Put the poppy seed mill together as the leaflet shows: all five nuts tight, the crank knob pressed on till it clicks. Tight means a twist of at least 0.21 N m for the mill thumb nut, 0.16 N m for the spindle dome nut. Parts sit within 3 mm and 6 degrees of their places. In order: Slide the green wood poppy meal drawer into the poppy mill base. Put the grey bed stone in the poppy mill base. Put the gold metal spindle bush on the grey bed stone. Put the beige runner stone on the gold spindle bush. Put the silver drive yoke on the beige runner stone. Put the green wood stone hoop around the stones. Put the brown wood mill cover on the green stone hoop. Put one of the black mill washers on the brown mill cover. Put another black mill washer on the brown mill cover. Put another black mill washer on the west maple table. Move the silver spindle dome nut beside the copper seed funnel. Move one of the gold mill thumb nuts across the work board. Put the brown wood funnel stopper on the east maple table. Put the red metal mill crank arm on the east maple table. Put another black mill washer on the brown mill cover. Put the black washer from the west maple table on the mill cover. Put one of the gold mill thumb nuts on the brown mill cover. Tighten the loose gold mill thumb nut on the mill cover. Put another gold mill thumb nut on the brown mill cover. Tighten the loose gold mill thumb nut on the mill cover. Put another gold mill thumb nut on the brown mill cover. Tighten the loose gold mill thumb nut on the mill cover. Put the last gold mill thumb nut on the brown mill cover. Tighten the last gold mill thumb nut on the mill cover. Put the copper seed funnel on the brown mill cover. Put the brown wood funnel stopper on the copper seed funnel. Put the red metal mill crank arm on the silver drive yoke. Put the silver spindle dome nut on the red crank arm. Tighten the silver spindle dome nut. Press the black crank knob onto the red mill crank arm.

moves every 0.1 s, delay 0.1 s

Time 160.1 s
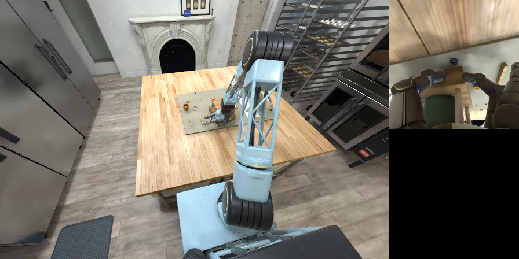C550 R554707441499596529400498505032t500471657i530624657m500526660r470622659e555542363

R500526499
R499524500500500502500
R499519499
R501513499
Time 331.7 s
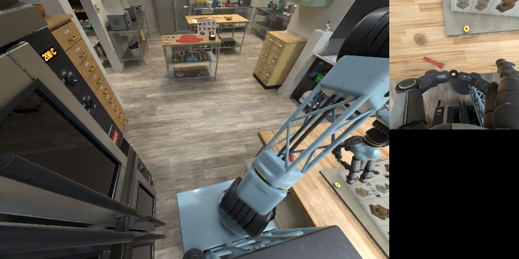C550 R691659327510599498503498400014t500479658i530600673m500517660r470605672e592522318

B577500498
B576500498
B575500498
B574500498
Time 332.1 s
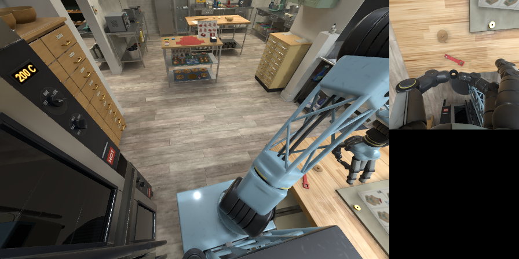C550 R691659327510599498503498400014t500479658i530600673m500517660r470605672e592522318

B572500498
B570499498
B568499498
B565500500
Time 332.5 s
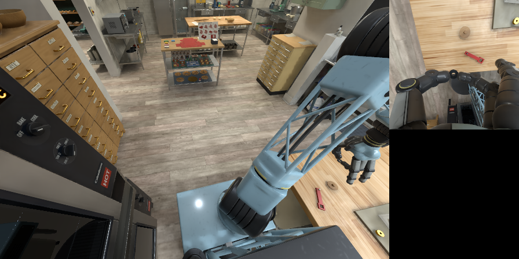C550 R691659327510599498503498400014t500479658i530600673m500517660r470605672e592522318

B562500501
B558500499
B555500498
B551500499
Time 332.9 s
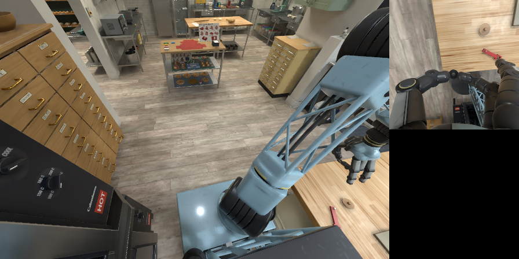C550 R691659327511599498503498400014t500479658i530600673m500517660r470605672e592522318

B546500498
B542500499
B538500499
B533500499
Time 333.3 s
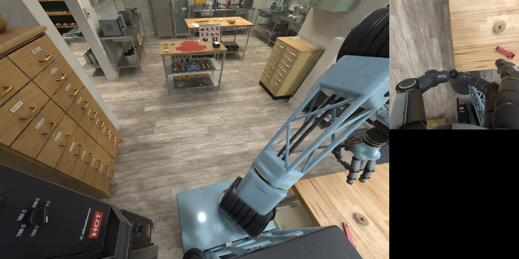C550 R691659327510599498503498400014t500479658i530600673m500517660r470605672e592522318

B527500499
B522500500
B517500500
B512500500
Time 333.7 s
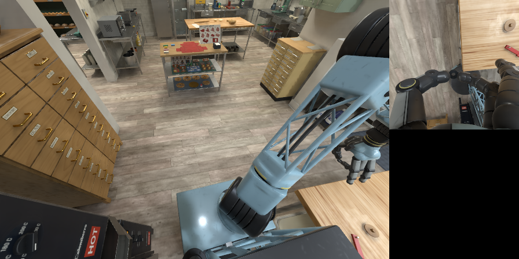C550 R691659327510599498503498400014t500479658i530600673m500517660r470605672e591522318

B506500500
B503500498
B504500494
B508500488
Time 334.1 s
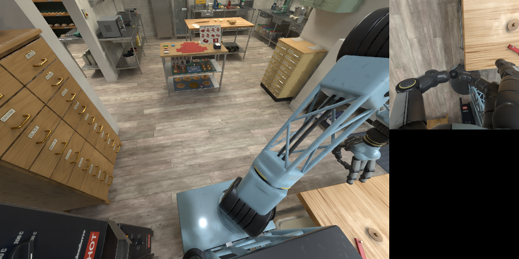C550 R691659327510599498503498400014t500479658i530600673m500517660r470605672e591522319

B513499482
B517499476
B522499471
R500500500 B526499465
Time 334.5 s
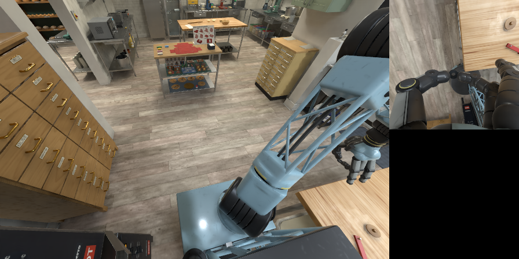C550 R691659327510599498503498400014t500479658i530600673m500517660r470605672e591522319

B531499459
R500500499 B535498454
B538498448
B542498444
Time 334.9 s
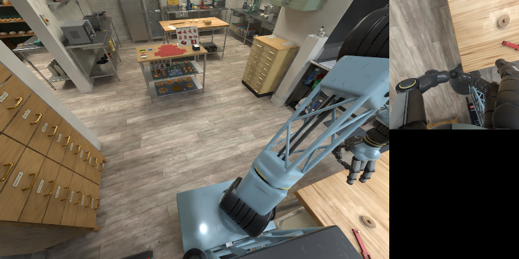C550 R691659327510599498503498400014t500479658i530600673m500517660r470605672e592522319

B545497440
B548497435
R501500500 B551497433
B554496429
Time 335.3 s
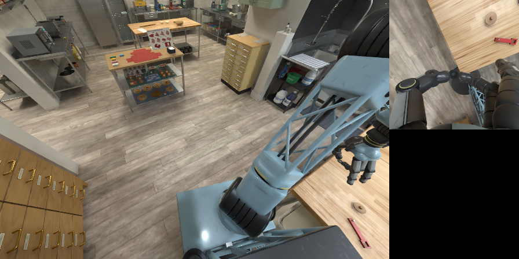C550 R691659326510599498503498400014t500479658i530600673m500517660r470605672e592522318

R500500500 B556496425
B557496424
B558495422
B560495419
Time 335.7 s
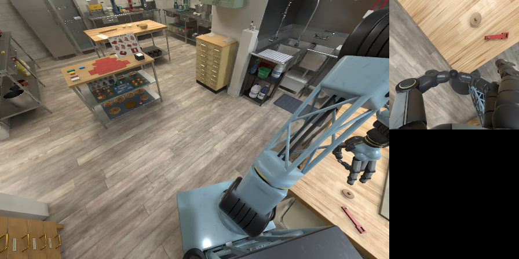C550 R691659326510599498503498400014t500479658i530600673m500517660r470605672e592522318

B561495420
B561495419
B560495419
R501500499 B560495420
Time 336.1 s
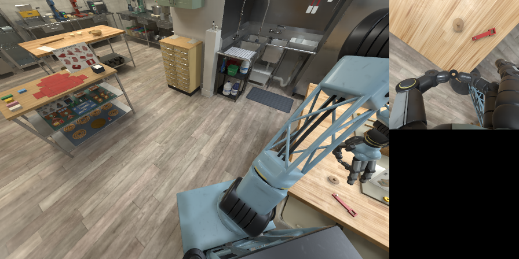C550 R691659326510599498503498400014t500479658i530600673m500517660r470605672e592522318

B560495420
B559495421
B557495424
B555495427
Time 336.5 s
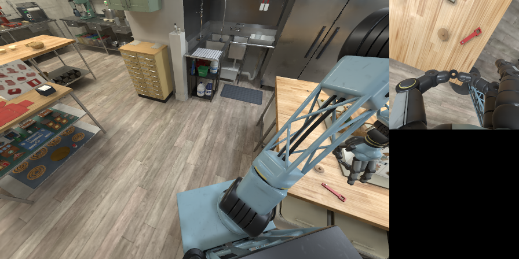C550 R691659326510599498503498400014t500479658i530600673m500517660r470605672e592522318

B553496430
B551496434
B549496437
B546497441
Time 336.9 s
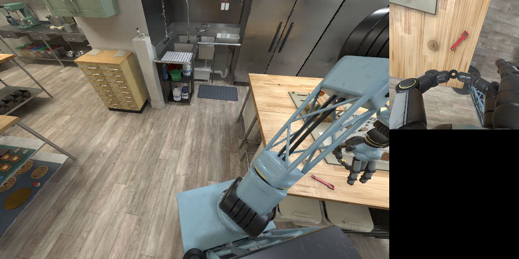C550 R691659326510599498503498400014t500479658i530600673m500517660r470605672e592522318

B542497447
R499499501 B538497451
B535498457
B531498464
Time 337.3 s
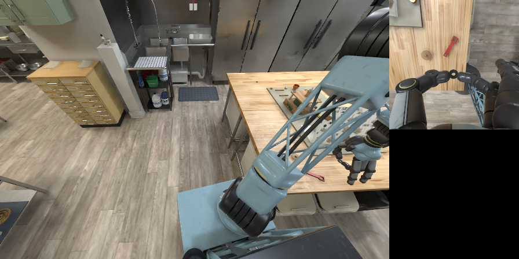C550 R691659326510599498503498400014t500479658i530600673m500517660r470605672e592522318

B527499468
B523499474
R500500500 B518499480
B513499485
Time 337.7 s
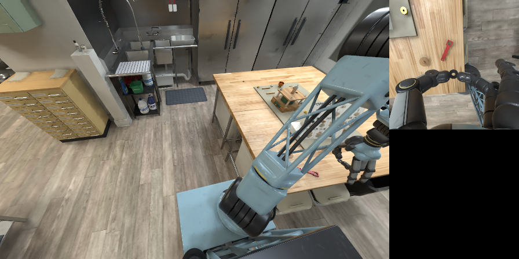C550 R691659327510599498503498400014t500479658i530600673m500517660r470605672e591522318

R499500500 B509499490
B505499494
hold
hold
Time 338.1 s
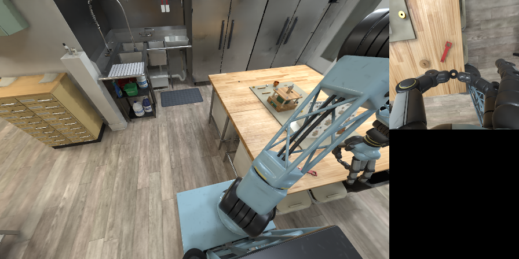C550 R691659327510599498503498400014t500479658i530600673m500517660r470605672e591522318

hold
hold
R500500501
hold
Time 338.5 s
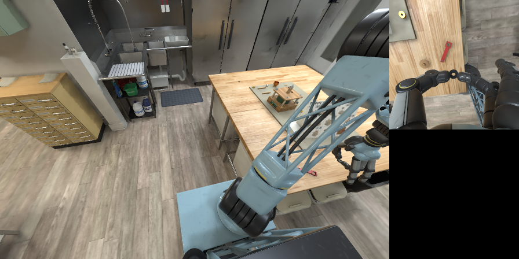C550 R691659327510599498503498400014t500479658i530600673m500517660r470605672e591522318

hold
hold
B500500500
B503500500
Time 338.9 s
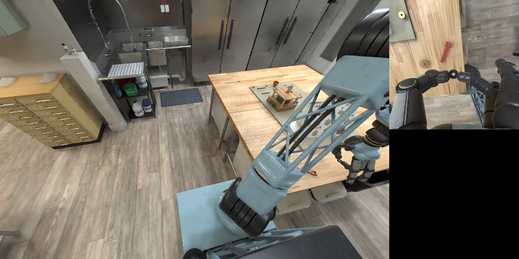C550 R691659327510599498503498400014t500479658i530600673m500517660r470605672e591522318

B509500500
B515500502
B521500505
B527500507
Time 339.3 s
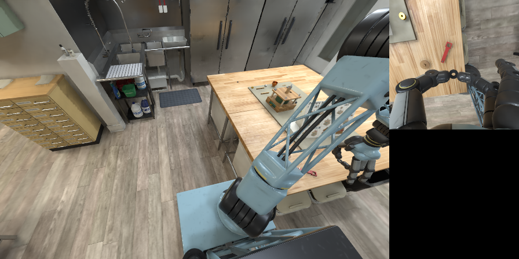C550 R691659327510599498503498400014t500479658i530600673m500517660r470605672e591522319

B533501508
B538501509
B543501507
B548501506
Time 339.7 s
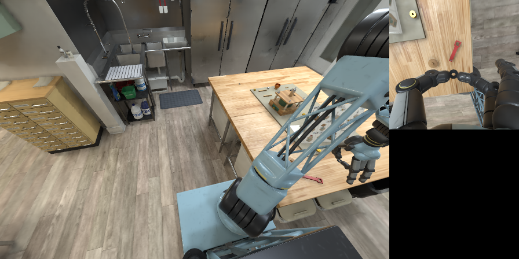C550 R691659327510599498503498400014t500479658i530600673m500517660r470605672e591522319

B553501506
B557502505
B561502504
B565502502
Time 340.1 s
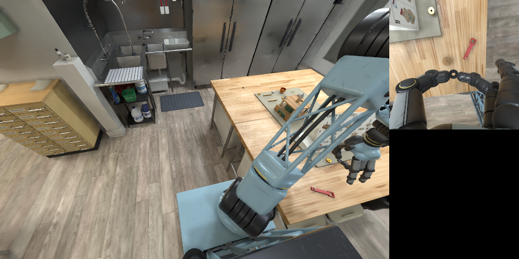C550 R691659327510599498503498400014t500479658i530600673m500517660r470605672e591522318

B568501500
B570501499
B572501499
B574501500
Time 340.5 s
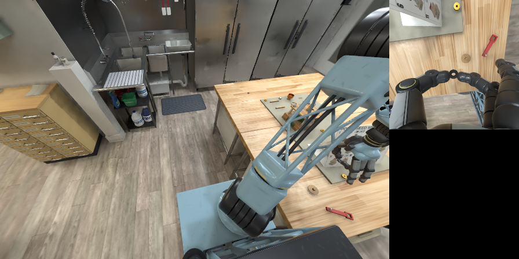C550 R691659327510599498503498400014t500479658i530600673m500517660r470605672e591522318

B576501499
B576501498
B576501498
B576501498
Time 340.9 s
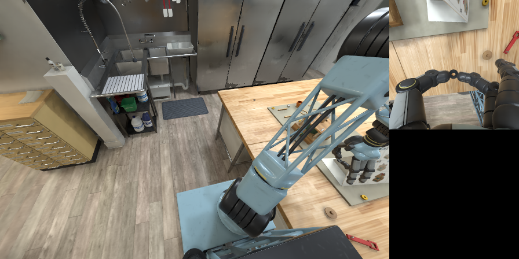C550 R691659327510599498503498400014t500479658i530600673m500517660r470605672e591522318

B575501498
B573500498
B571500498
B570500500
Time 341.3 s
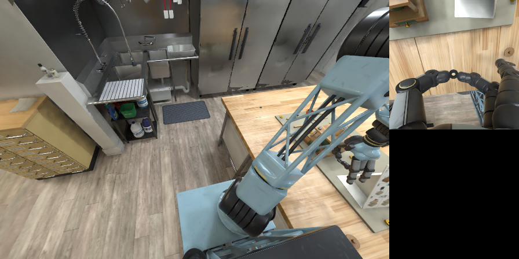C550 R691659327510599498503498400014t500479658i530600673m500517660r470605672e592522318

B567501500
B564501500
B560500498
B556500498
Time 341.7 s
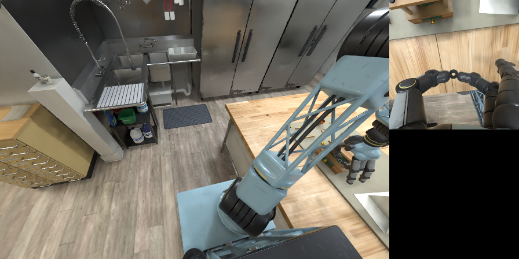C550 R691659327510599498503498400014t500479658i530600673m500517660r470605672e592522318

B551500500
B546500501
B542500500
B537500500
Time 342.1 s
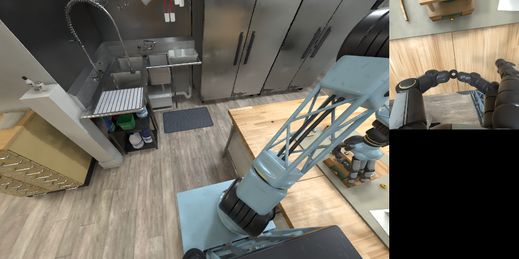C550 R691659327510599498503498400014t500479658i530600673m500517660r470605672e592522318

B531500500
B525500500
B519500500
B513500500
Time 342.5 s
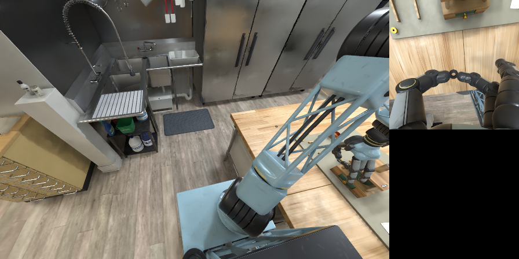C550 R691659327510599498503498400014t500479658i530600673m500517660r470605672e591522318

B507500501
hold
hold
hold
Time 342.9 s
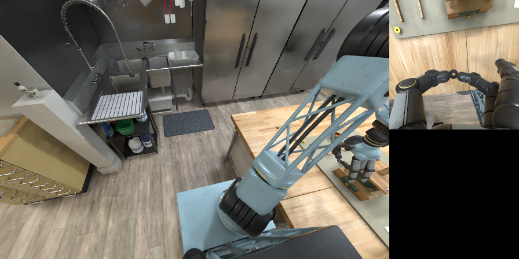C550 R691659327510599498503498400014t500479658i530600673m500517660r470605672e591522318

hold
B500500500
R499500501 B500500499
B500500498
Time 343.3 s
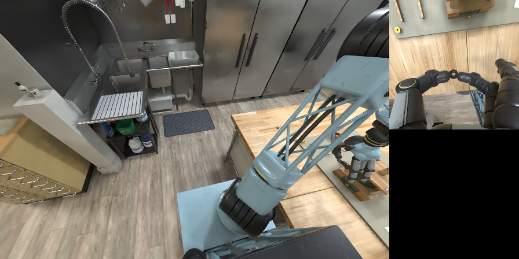C550 R691659327510599498503498400014t500479658i530600673m500517660r470605672e591522318

B500500498
B500500497
R499500501500499500500 B500500496
R499500502 B501500496
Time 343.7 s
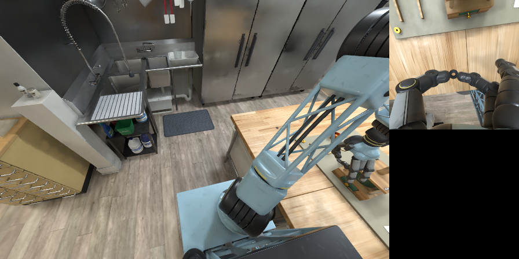C550 R690659327510599498503498400014t500479658i530600673m500517660r470605672e591522319

R498499503 B501500496
R498499504 B501500495
R498500504500499500500 B500500494
R498500504 B501500493
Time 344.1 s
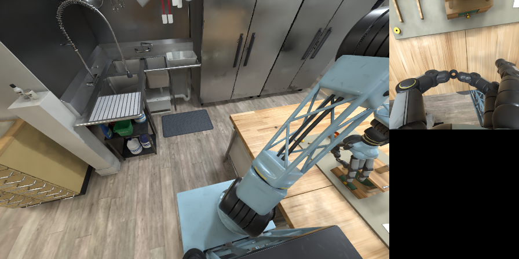C550 R690659328510599498504498400014t500479658i530600673m500517660r470605672e591522319

R497500504500499500500 B501500493
R497500505500499500500 B501500492
R496500506500498500500 B501500491
R496500506500498500500 B501500491
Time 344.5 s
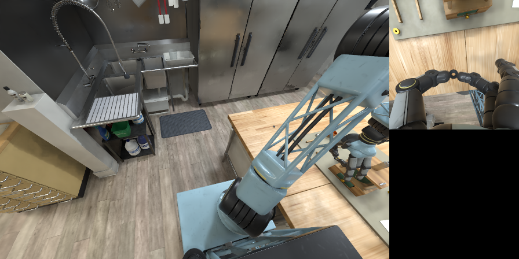C550 R689659330511599498506498400014t500479658i530600673m500517660r470605672e590521319

R496500508 B501500491
R495500508500498500500 B501500490
R495500508 B501500489
R495500508500498500500 B501500488
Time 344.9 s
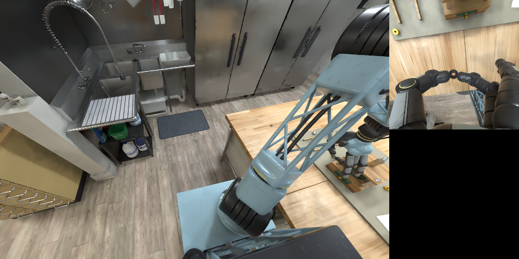C550 R687659333511599499508498400014t500479658i530600673m500517660r470605672e589521320

R495500509500498500500 B502500488
R494500510500498500500 B502500487
R493500511500497500500 B502500487
R493499510500497500500t500504498m500496498 B501500486
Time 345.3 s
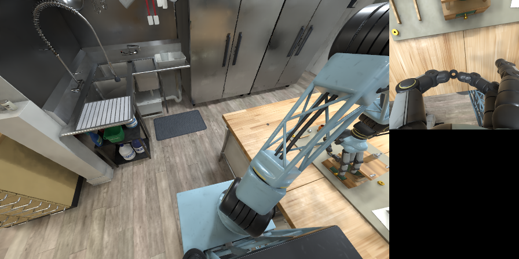C550 R685659337511599499511498401014t500479658i530600673m500517660r470605672e587521321

R493499510500498500500 B501500486
R492500511500498500500 B502500485
R491500512500497500500 B502500485
R491500513500497500500 B502500484
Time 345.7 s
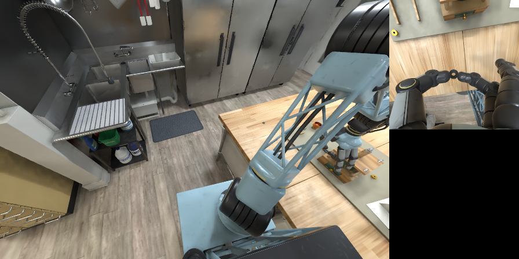C550 R682659342511599499515498401014t500479658i530600673m500517660r470605672e585520322

R491500512501497500500 B502500484
R491500512501497500500 B502500483
R490499513500496500500 B502500482
R489499514500496501500 B502500482
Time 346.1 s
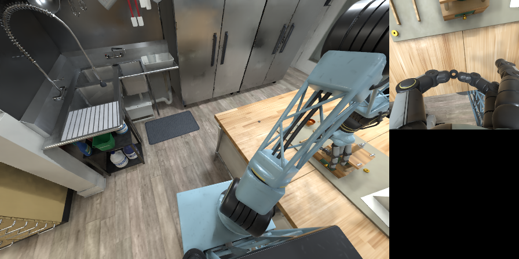C550 R678659347511599500519498402014t500480658i530600673m500517660r470605672e583520322

R489500514500497501500 B502500482
R489500514500497500500 B502500481
R488500514500496500500 B502500480
R487500514500496500500 B503500480
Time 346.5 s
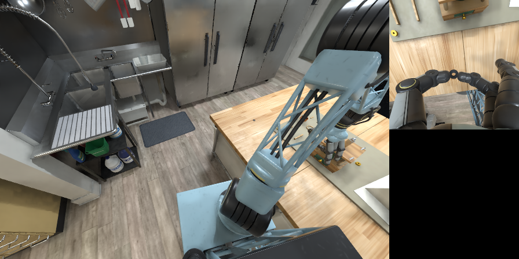C550 R673659353511599501525498403014t500480658i530600673m500517660r470605672e580519323

R487500514500496500500 B503500480
R486500515500496500500 B502500479
R485500515500496500500 B502500479
R485500514500496500500 B503500479
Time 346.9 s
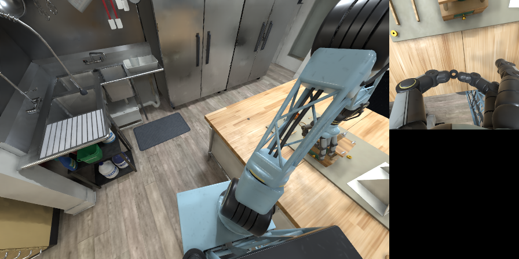C550 R668659359511599501530498405014t500480658i530600673m500517660r470605672e577519324

R485500516500496500500 B503500478
R485500516500496500500 B503500478
R484499515500496500500 B502500478
R483499515500495500500 B502500477
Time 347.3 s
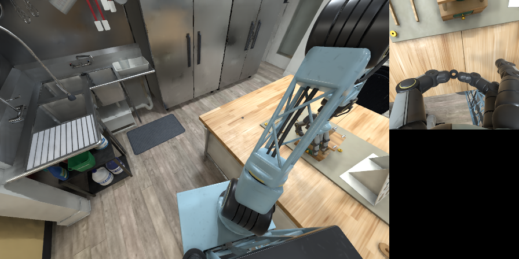C550 R662659365511599502536498407014t500480658i530600673m500517660r470605672e574518325

R482500515500495501500 B503500476
R483500514500496501500 B503500476
R482500515500496500500e494497497 B503500476
R481500515501495500500 B503500476
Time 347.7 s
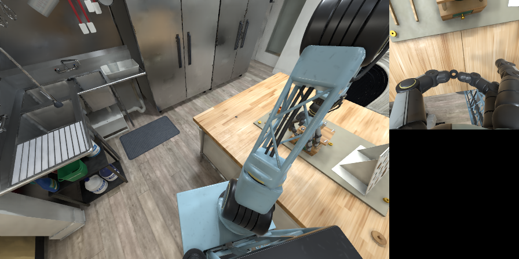C550 R654659372510599502542498409014t500480658i530600673m500517660r470605672e570517325

R480500514501495500500 B503500476
R480500515500495500500 B503500476
R479499515500495500500 B503500475
R479500514500495500500 B503500475
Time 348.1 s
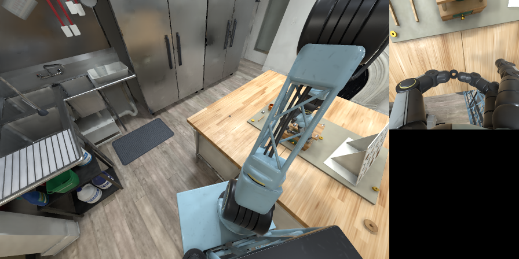C550 R646659378510599503548498413014t500480658i530600673m500517660r470605672e567516325

R480500513500495501500 B503500475
R479500513500495501500 B503500475
R478500513500495500500 B503500474
R477500512500495500500 B503500474
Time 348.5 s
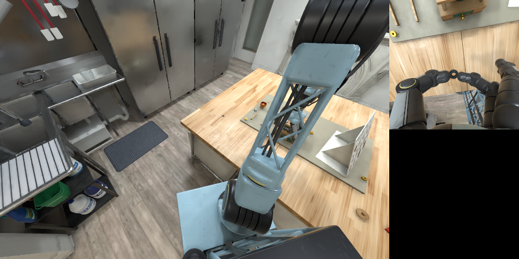C550 R637659384510599504555498416014t500480658i530600673m500517660r470605672e564515324

R477500512500495500500 B503500474
R477500513500495500500 B503500474
R477500513500495500500 B503500474
R476500512500495500500 B503500474
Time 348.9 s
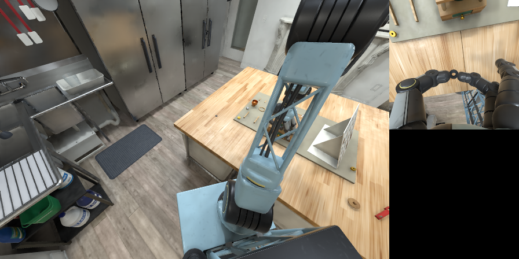C550 R628659389510599505561498421014t500480658i530600673m500517660r470605672e560515324

R476500510500495501500 B503500474
R475499510500494501500 B503500474
R475499510500494500500 B503500474
R475500510500495500500 B503500473
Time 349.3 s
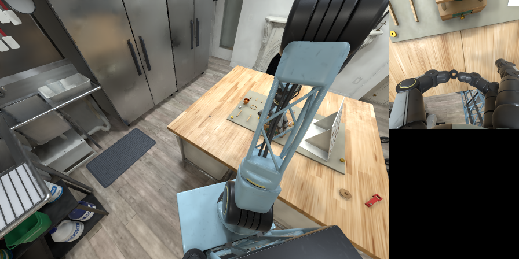C550 R618659394509599505567498426014t500480658i530600673m500517660r470605672e556514324

R475501509500495500500 B503500473
R475500509500495500500 B503500474
R474499508500495501500 B503500474
R473499507500495501500 B503500474
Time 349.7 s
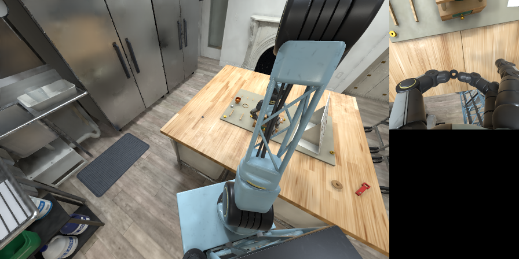C550 R607659398509599506573498431014t500480658i530600673m500517660r470605672e552513323

R475500507500494500500 B504500474
R474500507500494500500 B504500474
R474500506500495500500 B503500473
R474500505500495500500 B503500474
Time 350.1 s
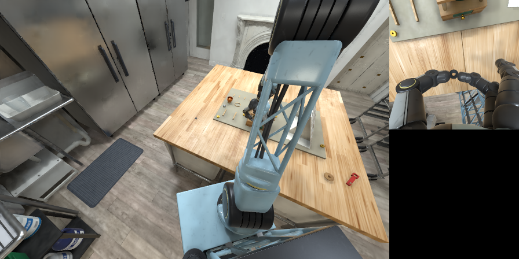C550 R596659401508599507578498437014t500480658i530600673m500517660r470605672e549513322

R475500505500495501500 B503500474
R473500506500495501500 B503500474
R474500504500495500500 B503500474
R473500503500495500500 B503500475
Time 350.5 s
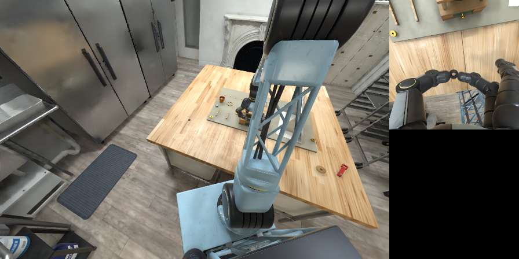C550 R585659403507599507582498443014t500480658i530600673m500517660r470605672e546512321

R473500503500495500500 B503500475
R474500503500494500500 B503500475
R475500502500495500500 B503500475
R475500501500495501500 B503500476
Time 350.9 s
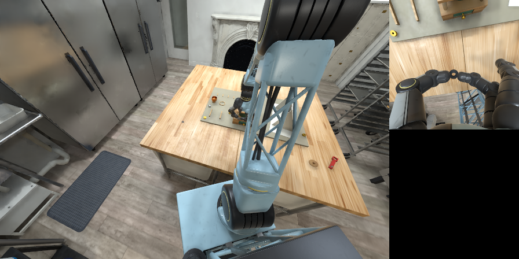C550 R574659405507599508587498450014t500480658i530600673m500517660r470605672e542511320

R475500501500495501500 B503500476
R475500501500495500500 B503500476
R475500500500495500500 B502500476
R475500499500495500500 B502500477
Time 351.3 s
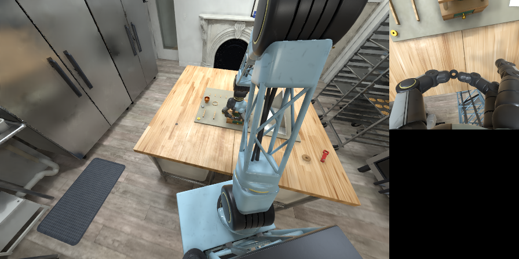C550 R563659405506599508590498456014t500480658i530600673m500517660r470605672e539511319

R477500499500495500500 B503500477
R476500499500495501500 B503500477
R476500499500496501500 B503500478
R477499498500496500500e498498496 B503500478
